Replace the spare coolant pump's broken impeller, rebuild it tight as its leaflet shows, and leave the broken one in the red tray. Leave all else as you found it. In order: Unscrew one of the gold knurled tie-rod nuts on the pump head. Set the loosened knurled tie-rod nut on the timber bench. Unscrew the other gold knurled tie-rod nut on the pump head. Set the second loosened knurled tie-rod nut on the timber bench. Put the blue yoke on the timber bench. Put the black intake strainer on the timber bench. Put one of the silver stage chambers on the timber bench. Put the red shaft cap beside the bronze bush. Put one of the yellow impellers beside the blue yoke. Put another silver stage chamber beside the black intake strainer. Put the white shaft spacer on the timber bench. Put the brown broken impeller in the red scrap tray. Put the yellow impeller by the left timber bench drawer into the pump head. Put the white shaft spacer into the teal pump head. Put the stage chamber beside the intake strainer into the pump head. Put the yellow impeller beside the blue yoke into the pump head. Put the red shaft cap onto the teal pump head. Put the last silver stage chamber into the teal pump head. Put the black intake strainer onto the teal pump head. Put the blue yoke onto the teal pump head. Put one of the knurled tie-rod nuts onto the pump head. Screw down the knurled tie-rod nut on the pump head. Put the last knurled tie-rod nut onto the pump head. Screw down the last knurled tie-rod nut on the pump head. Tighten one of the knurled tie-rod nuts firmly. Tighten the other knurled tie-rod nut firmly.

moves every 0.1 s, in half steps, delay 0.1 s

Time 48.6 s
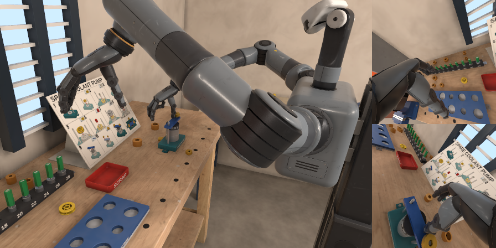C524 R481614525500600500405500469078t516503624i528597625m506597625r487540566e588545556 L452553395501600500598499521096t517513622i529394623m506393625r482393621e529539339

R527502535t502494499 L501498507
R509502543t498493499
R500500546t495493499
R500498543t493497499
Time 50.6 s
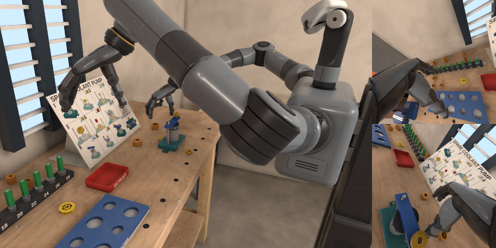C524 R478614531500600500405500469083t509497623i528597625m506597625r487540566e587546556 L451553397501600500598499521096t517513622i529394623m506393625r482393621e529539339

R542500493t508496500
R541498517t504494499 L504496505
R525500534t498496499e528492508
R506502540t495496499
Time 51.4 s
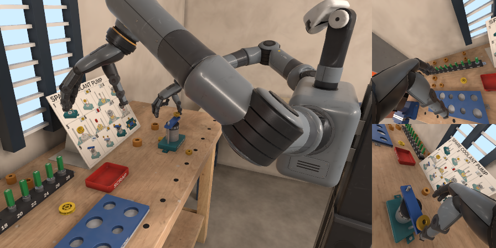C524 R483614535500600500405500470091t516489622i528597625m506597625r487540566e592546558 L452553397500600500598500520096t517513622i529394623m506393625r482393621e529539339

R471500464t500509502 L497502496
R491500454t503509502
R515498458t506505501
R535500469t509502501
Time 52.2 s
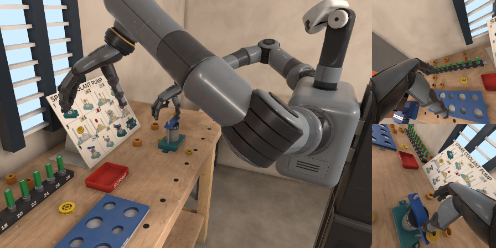C524 R485613528500600500405500469080t522501625i528597625m506597625r487540566e592544557 L452553396501600500598499521096t517513622i529394623m506393625r482393621e529539339

R485500540t495495499
R467500528t494500500
R459502505t495504501
R461502484t498506501
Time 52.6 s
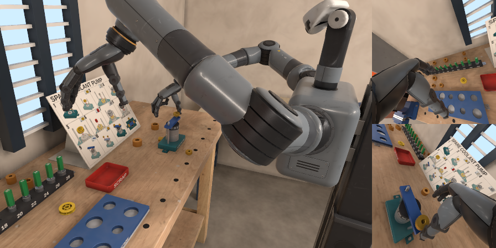C524 R483613535500600500405500470091t516490622i528597625m506597625r487540566e592545558 L452553397501600500598500520096t517513622i529394623m506393625r482393621e529539339

R474498463t501507501 L498502495
R492498455t503506501 L503500495
R517500459t505502501
R534500475t505498500e522484505
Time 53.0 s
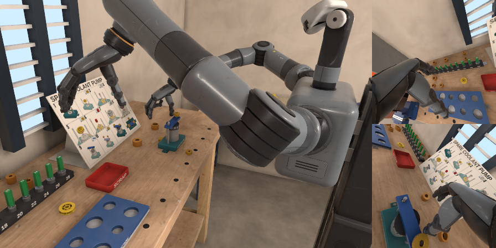C524 R478614528500600500405500469081t514500624i528597625m506597625r487540566e586546556 L451553396501600500598499521096t517513622i529394623m506393625r482393621e529539339

R541500499t503496500 L503498504
R538500518t501495499
R522500535t498495499
R507500542
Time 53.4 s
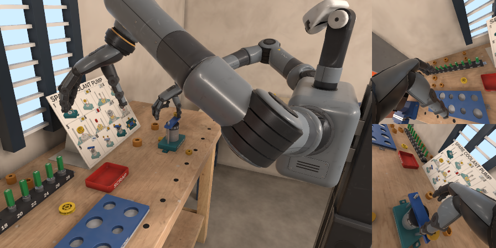C524 R486613528500600500405500470084t521497624i528597625m506597625r487540566e592544557 L452553396501600500598499521096t517513622i529394623m506393625r482393621e529539339

R500498543t496499500
R502498535t496502500
R502500522t498502500
hold
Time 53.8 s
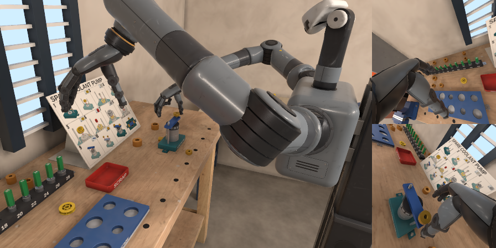C524 R487613536500600500405500470086t517494623i528597625m506597625r487540566e596545559 L451553397501600500598499521096t517513622i529394623m506393625r482393621e529539339

R501498498t500501500 L504498497
R499498497
hold
hold
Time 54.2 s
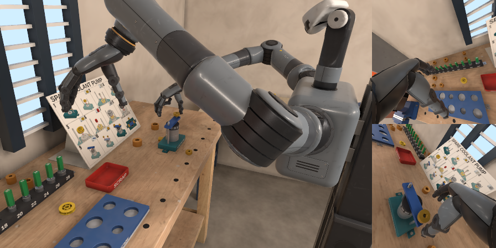C524 R487613536500600500405500469085t516496623i528597625m506597625r487540566e596545559 L452553396501600500598499521096t517513622i529394623m506393625r482393621e529539339

R532498492t500504500i500497500m500497500
R558496486t500510500i499491500m500492500e552484510 L499500502
R546494491t500513500i499488500m500488500
R518498496t500513500i499488500m500488500
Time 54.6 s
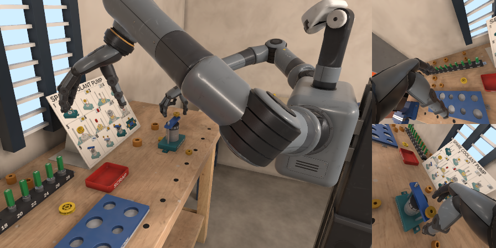C524 R494612535500600500405500469072t516503623i528591625m506592625r487540566e601544560 L451553396501600500598499521096t517513622i529394623m506393625r482393621e529539339

Rt500512500i499488500m500488500
Rt500511500i499488500m500488500
R497500501500500500500t500510500i499488500m500488500
Rt500509500i499488500m500488500
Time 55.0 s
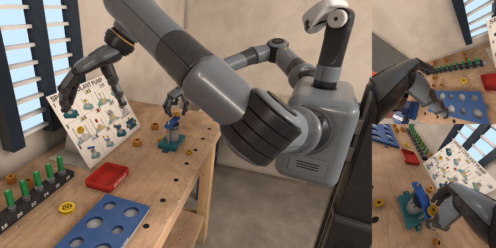C524 R494613534500600500405500469041t516517623i526575625m506576625r487540566e603543560 L451553396501600500598499521096t517513622i529394623m506393625r482393621e529539339

Rt500509500i499488500m500488500
Rt500509500i499495500m500495500
Rt500505500i500500499m500498500
Rt501504498i500495498m500496498r500500499
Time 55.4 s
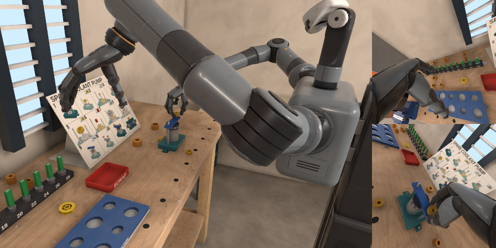C524 R495612534500600500405500469024t516526624i525566625m506566625r487540566e603543560 L452553396501600500598499521096t517513622i529394623m506393625r482393621e529539339

Rt502511497i499491498m500493497r500500497
R502498501
R502484501t501512497i499491498m500493498r500500497
R505468498500498500500r500500497
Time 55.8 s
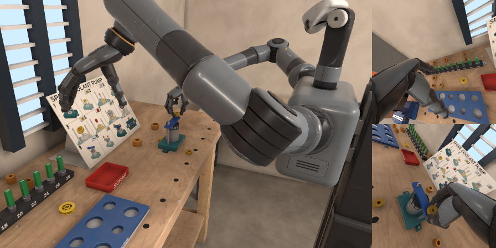C524 R495612534500600500405500469022t517526623i525565625m506565624r487540564e603543560 L452553396501600500598499521096t517513622i529394623m506393625r482393621e529539339

R525456491500490500500r500500497
R548452483500482500500r500500497
R571470474500476500500t501515496i499491497m500493497r500500497
R583500467500474500500t501517495i499490497
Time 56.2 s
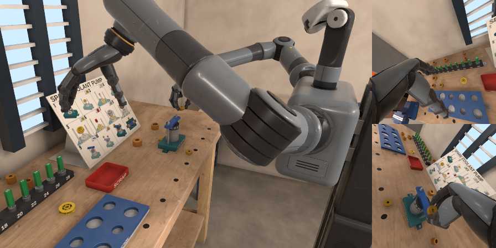C524 R500604533500600500407500463022t517526623i525564625m506564624r487540560e609541560 L451553396501600500598499521096t517513622i529394623m506393625r482393621e529539339

R575538470500474500500t501519495i499489497m500492497r500501498
R557568478499472497500e526510503
R537588486499472497500r500501499 L498500499
R520594488498474499500r500501499
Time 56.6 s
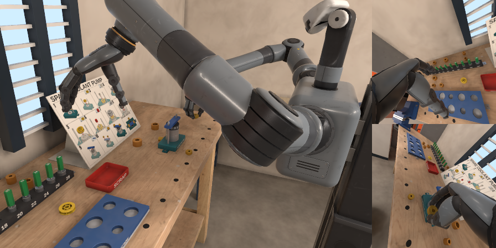C524 R515611527499600500416500445021t516526623i525564625m506564624r487541558e619542561 L452553396501600500598499521096t517513622i529394623m506393625r482393621e529539339

R513598493498474499500
R508594498500476500500
R504580500500482500500 L502500501
R503564499500488500500e471522503
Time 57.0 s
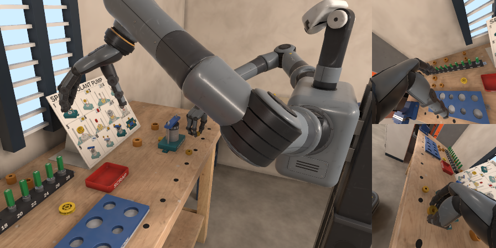C524 R518631525500600500429500430021t516526623i525564625m506564625r487542557e614549563 L452553396501600500598499521096t517513622i529394623m506393625r482393621e529539339

R501544498e481512501
R502528501500498500500e488508501 L500500500
R502514501
hold
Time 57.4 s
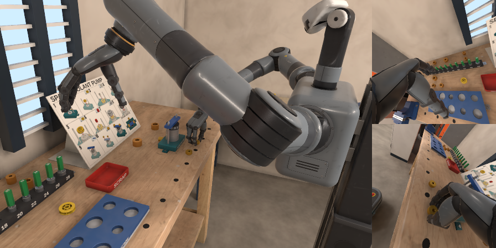C524 R519642525500600499433500426021t516526623i525564625m506564625r487542557e610553563 L452553396501600500598499521096t517513622i529394623m506393625r482393621e529539339

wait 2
R500502500t502514497i499492498m500494498r500501500
R500500500t501505499i500497499m500498499r500501500
Rt500499500i500501500m500501500r500499500
R500496500t500499500i500501500m500501500r500499500
R502480501t500499500i500502500m500502500
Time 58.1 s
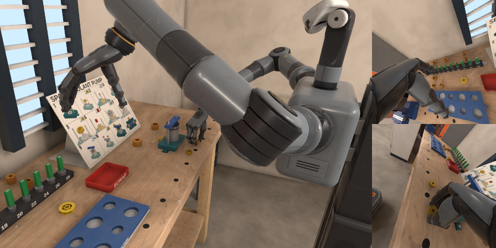C524 R519642525500600499433500426023t516525623i525565625m506565625r486543557e609553563 L452553396501600500598499521096t517513622i529394623m506393625r482393621e529539339

R502466501502500501500t500498500i500502500m500502500
R500474500t500495500i501507500m500507500r500500502
R501490498t500494500i501508500m500508500r500499505
Rt501497500m500506500r500499505
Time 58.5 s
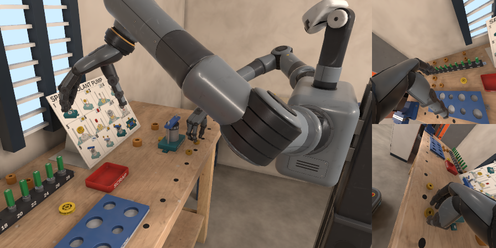C524 R519637525499600500433500426030t516522623i525568625m506568625r487542557e611551563 L452553396501600500598499521096t517513622i529394623m506393625r482393621e529539339

Ri500502500r500499506
Rr500499505
hold
Ri500502500m500499499r500500502
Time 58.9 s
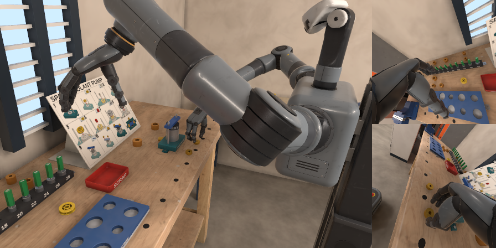C524 R519637525500600500433500426038t517519623i526574625m506574625r487540565e611551563 L452553397501600500598499521096t517513622i529394623m506393625r482393621e529539339

Rt500493501i501509501m500490495
Rt500481501i502520501m500479480
Rt500473499i502525499m500473462
Rt500476497i502521497m500482459
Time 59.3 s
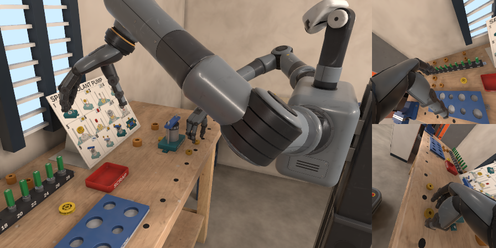C524 R519637525500600500433500426045t517511625i527584626m506562617r487540566e611551563 L452553396501600500598499521096t517513622i529394623m506393625r482393621e529539339

Rm500493474
hold
Rm500499497
hold
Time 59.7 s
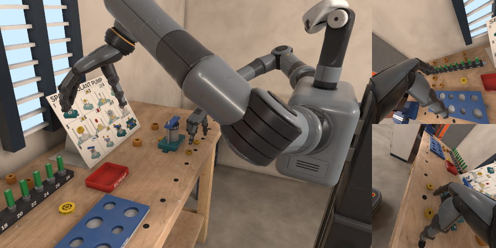C524 R519637525500600500433500426069t517489622i529605624m506544577r487540566e611551563 L452553396501600500598499521096t517513622i529394623m506393625r482393621e529539339

R500488500t500512502i499490502m500500499
R500462500t500516500i498484501
R500438500500502500500t501517496i499485498
R500424500500508500500t501514489i499488492
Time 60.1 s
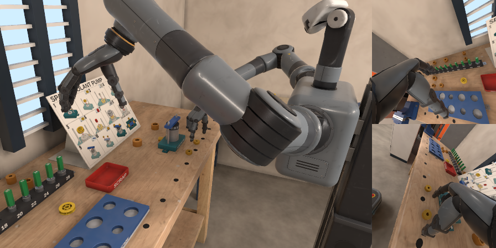C524 R518632525500600500433500426051t517501623i528592625m506544575r487540566e612550563 L451553397501600500598499521096t517513622i529394623m506393625r482393621e529539339

R501430498498518499500t500512486i499489485
R498444499498530499500t500506495i500495496
R494458499500536500500t500505500i500495499m500500498r500500499
R489462499500538500500t500502497i500498495m500500499r500500501
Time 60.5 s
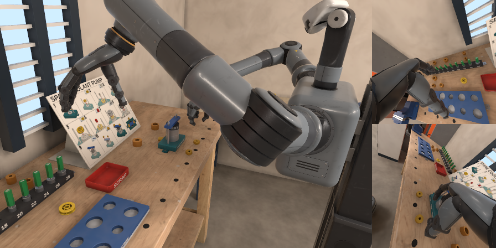C524 R518618525500600500421500439031t517514611i527580615m506544575r487540566e619545562 L452553396501600500598499521096t517513622i529394623m506393625r482393621e529539339

R485466499500538500500t500501499i500498498r500500499e507484495
R479468500500538500500t500505499i500495499m500500498r500500498e500484496
R473472499500536500500t500500498i500500498m500500501r500500501
R470478497500536500500t500501499i500498498m500500501r500500501
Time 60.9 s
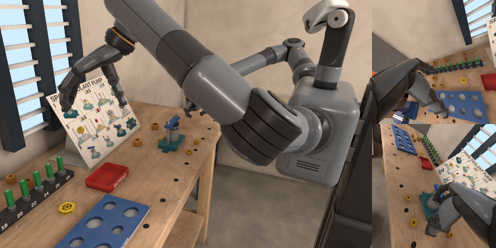C524 R515611525500600500408500460027t517517610i527577613m506544574r487540565e620542561 L452553396501600500598499521096t517513622i529394623m506393625r482393621e529539339

R466482500500538500500t500504499i500495498m500500498r500501498
R462490498500538500500t500499499i500500499m500500501r500500501
R461494497499538502500t500497499i500503499r500500501
R462498498499538502500t500496499m500500502
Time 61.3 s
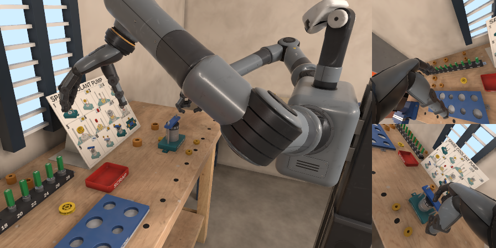C524 R507608525500600500400500490023t517519608i526573610m506544574r487540566e615541561 L452553396501600500598499521096t517513622i529394623m506393625r482393621e529539339

R462500500500538500500
R460500499500538500500
R460504499500538500500e448498490
R462510498500538500500
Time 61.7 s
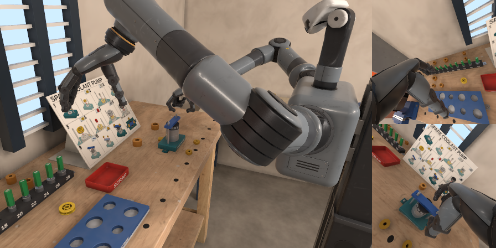C524 R499607525500600500401500516028t517516608i527577609m506544575r487540567e605542560 L452553396501600500598499521096t517513622i529394623m506393625r482393621e529539339

R467516498502538501500
R475524500502538501500
R484532500500532500500
R491536500500520500500
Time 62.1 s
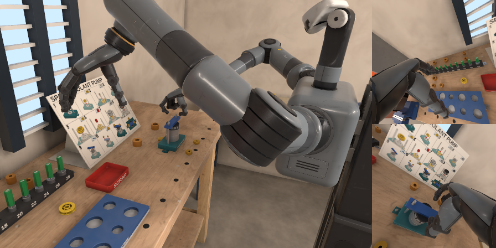C524 R491612524500600500411500546028t517516608i527577609m506544575r487540567e593544558 L452553396501600500598499521096t517513622i529394623m506393625r482393621e529539339

R498532499500510500500
hold
hold
hold
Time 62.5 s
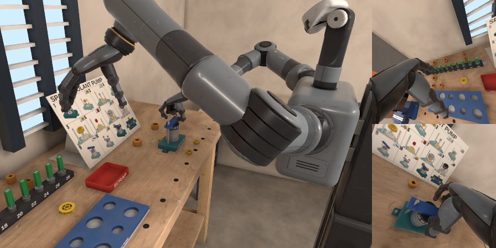C524 R491617524500600500415500552028t517516608i527577609m506544575r487540567e589546557 L452553396501600500598499521096t517513622i529394623m506393625r482393621e529539339

R500500500
R500508500t500505500i500495500
R500524500t500511500i499489500
R503528499t500511500i499488500e496506500
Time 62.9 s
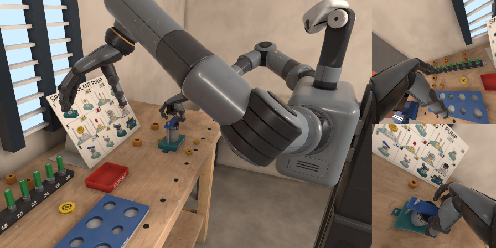C524 R491618524500600500414500552024t517518608i526574609m506544575r487540567e589547557 L452553396501600500598499521096t517513622i529394623m506393625r482393621e529539339

R502516501t500509500i499489500
Rt500502500i500497500
R503504499500500500500t500496499i500498498m500500499
Rt501500497i500495496m500500497r500500497
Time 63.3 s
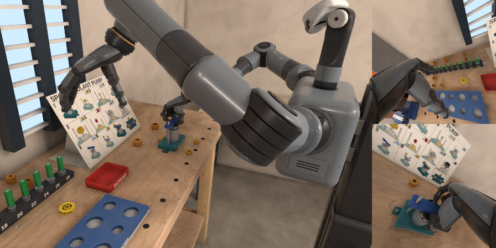C524 R491620524500600500415500552013t517525608i526565610m506544575r487540567e589547557 L452553396501600500598499521096t517513622i529394623m506393625r482393621e529539339

Rt501504498i499492496
Rm500500497r500500497
Rt500507499i499490497m500500497r500500497
Ri499489496m500500497r500500497
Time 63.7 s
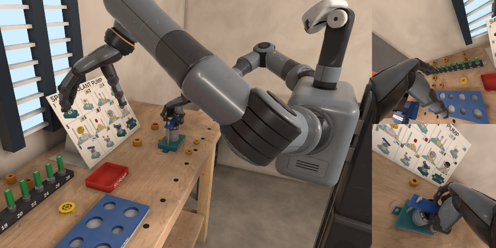C524 R491621524500600500415500552012t518525607i526565608m506544572r487540564e589548557 L451553396501600500598499521096t517513622i529394623m506393625r482393621e529539339

Rt501506498m500500497r500500497
Rm500500497r500500497
R503490499
R503462499m500500497r500501498
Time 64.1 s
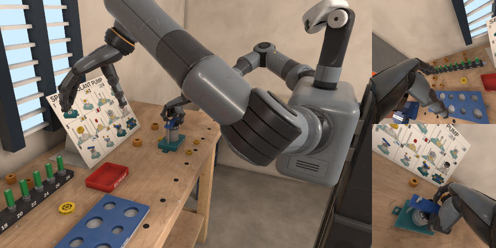C524 R491621524500600500415500552012t517526607i526565609m506544567r487541559e589548557 L452553396501600500598499521096t517513622i529394623m506393625r482393621e529539339

R512438511
R534434534
R559450559m500501498r500501498
R575474581e599486519
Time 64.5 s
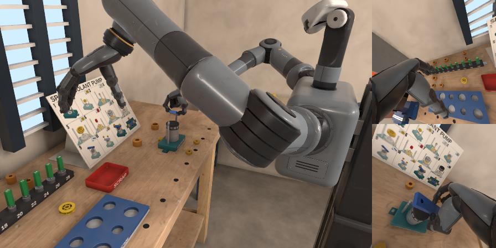C524 R493610526500600500414500551012t517526608i526566610m506544565r487541558e595544558 L451553396501600500598499521096t517513622i529394623m506393625r482393621e529539339

R584508588t502506497i499485493r500501499e603496515
R575526581
R563552565t501508497i499487494
R544576549
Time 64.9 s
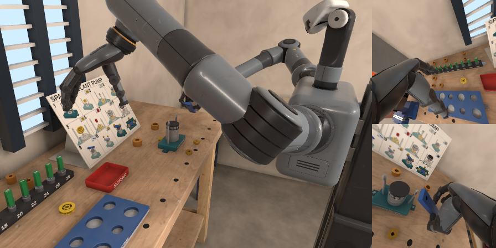C524 R512611546499600500414500552012t517526608i525564610m506545563r486543556e616543561 L452553397501600500598499520096t517513622i529394623m506393625r482393621e529539339

R529594534 L498502495
R520606522
R513604514
R505594507e476530507
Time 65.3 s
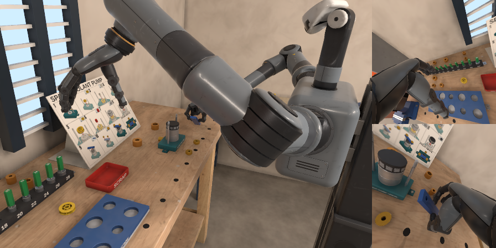C524 R518632552500600500414500552012t516526608i525564610m506545563r486543556e621549563 L452553396501600500598499521096t517513622i529394623m506393625r482393621e529539339

R502574501
R501550498
R504528502 L500500500
R504510502
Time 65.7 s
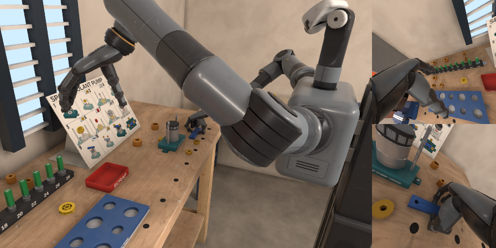C524 R518646553500600500414500551012t516525608i525564609m506545563r486543556e617555564 L452553396501600500598499521096t517513622i529394623m506393625r482393621e529539339

hold
hold
Rt502507498i499490496
R501504503t501503499i500496499
Rt500499500i500501500
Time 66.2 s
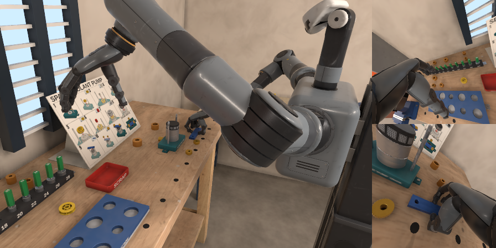C524 R518646553499600500414499551012t516526608i525564609m506545563r486543556e617556564 L452553396501600500598499521096t517513622i529394623m506393625r482393621e529539339

R501500503
R501484503t500498500i500502500
R500466500t500497500i500502500
R501460498t500495500i500506500m500500501r500500501
